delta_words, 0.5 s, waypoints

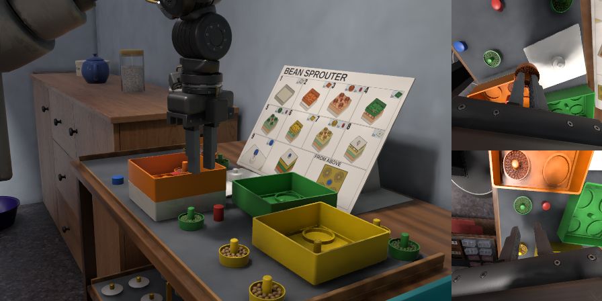R -38 210 738, 0 100 1, 67 0 74, 25. L -62 197 980, 0 100 1, 100 0 -6, 10. Camera 341, 0 24 97, 100 -1 0

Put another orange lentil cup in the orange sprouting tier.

R right 73 down 4 near 74 cw 3 L right 16 down 10 near 118 cw 11 close 10
